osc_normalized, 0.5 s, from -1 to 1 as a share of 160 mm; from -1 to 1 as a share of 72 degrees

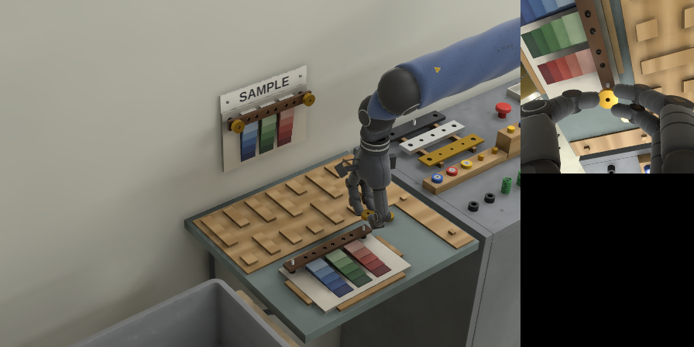R 628 -137 63, 0 0 -100, 90 -43 0, 16, tips 0 -22 158, 15 17 160, -15 16 160. Base. Camera -318 1038 1225, 61 -55 -57, -67 -74 0

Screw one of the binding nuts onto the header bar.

[0.018, 0.040, -0.086, 0.000, 0.000, 0.000, 0.98, 0.000, 0.000, 0.000, 0.000, 0.000, 0.000, 0.000, 0.000, 0.000, 0.000, 0.000, 0.000]
